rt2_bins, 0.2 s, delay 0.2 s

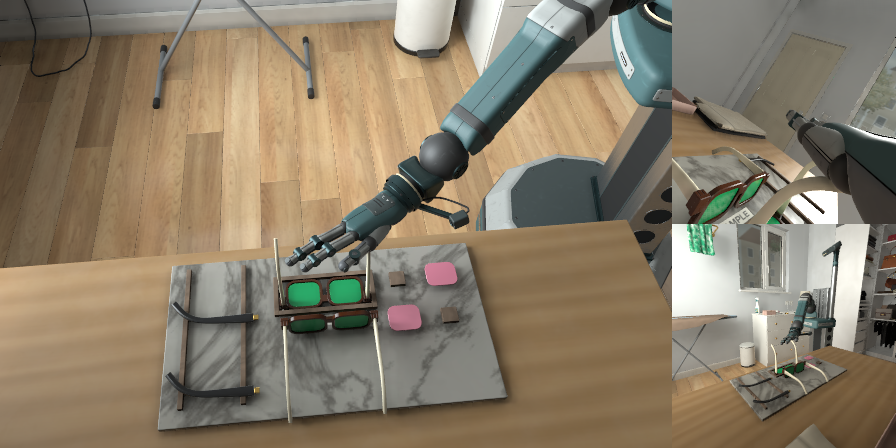R 635 632 98, 30 51 -81, 69 46 55, 30, tips 56 104 74, 26 143 97, 5 153 102. Base. Camera 588 1069 846, 8 -57 -81, -99 -14 0

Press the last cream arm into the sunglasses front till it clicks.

0 126 133 128 128 127 131 176 128 128 128 128 128 128 128 128 128 128 128 128
